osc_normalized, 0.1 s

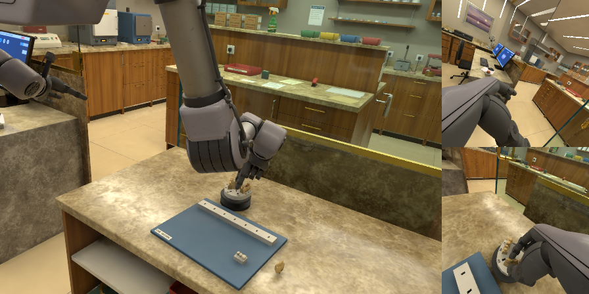R 460 -318 86, -16 29 -94, 99 7 -15, 1, tips 15 35 123, 21 57 125, 5 45 63, -12 43 55, -28 40 51. L 422 217 310, 80 -37 -47, -43 -90 -3, 96, tips 15 12 123, 26 -105 124, 5 -106 125, -16 -106 122, -40 -102 103. Base. Camera -429 -424 580, 90 18 -39, 23 -97 9

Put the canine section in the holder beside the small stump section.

[0.007, -0.005, -0.012, 0.000, 0.000, 0.000, 0.99, 0.000, 0.000, 0.000, 0.000, 0.000, 0.000, 0.000, 0.000, 0.000, 0.000, 0.000, 0.000, 0.000, 0.000, 0.000, 0.000, 0.000, 0.000, 0.000, 0.000, 0.000, -1.00, 0.000, 0.000, 0.000, 0.000, 0.000, 0.000, 0.000, 0.000, 0.000, 0.000, 0.000, 0.000, 0.000, 0.000, 0.000, 0.000, 0.000, 0.000]
